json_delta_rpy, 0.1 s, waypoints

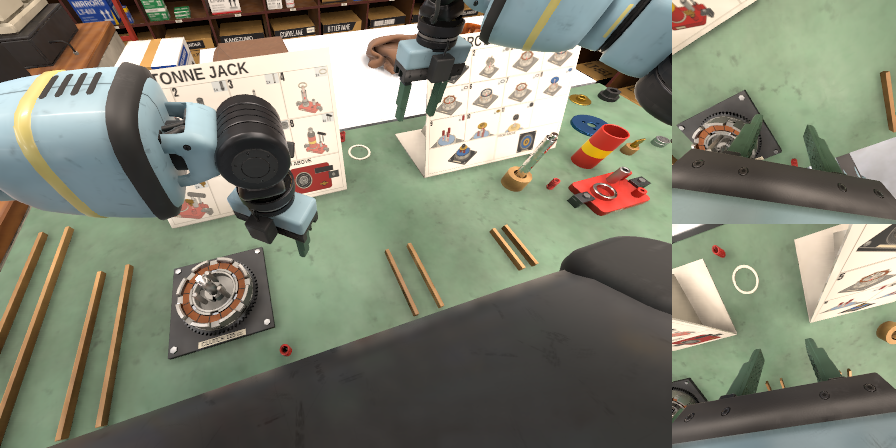R 604 -317 187, -1 0 -100, -5 -100 0, 58. L 428 -1 107, 1 0 -100, -64 -77 -1, 58. Base. Camera 203 -21 479, 53 -17 -83, -30 -95 0

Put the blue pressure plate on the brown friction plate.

{"right": {"position": {"x": 0.2, "y": -0.1, "z": -0.7}}, "left": {"position": {"x": -0.3, "y": 0.6, "z": 0.3}, "rotation": {"roll": -0.1, "pitch": 0.2, "yaw": 0.0}}, "base": {"forward": -3.7, "left": -43.4, "turn_left": -0.1}}
